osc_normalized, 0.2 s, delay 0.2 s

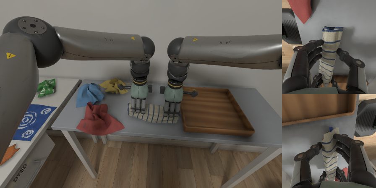R 593 -92 65, -2 -1 -100, -100 6 2, 36, tips 0 -26 145, 23 20 146, 0 27 147, -23 27 147. L 603 55 65, -2 1 -100, 100 -6 -2, 37, tips 0 29 145, 23 -22 146, 0 -25 147, -23 -26 147. Base. Camera 140 7 551, 75 7 -66, 9 -100 0

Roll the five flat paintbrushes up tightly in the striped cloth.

[0.007, -0.001, 0.022, 0.000, 0.000, 0.000, 0.80, 0.000, 0.000, 0.000, 0.000, -0.010, -0.006, 0.000, 0.000, 0.000, 0.000, -0.012, -0.003, 0.008, 0.000, 0.024, 0.000, 0.000, 0.000, 0.65, 0.000, 0.000, 0.000, 0.000, 0.000, 0.000, 0.000, 0.000, 0.000, 0.000, 0.000, 0.000, 0.000, 0.000, 0.000]
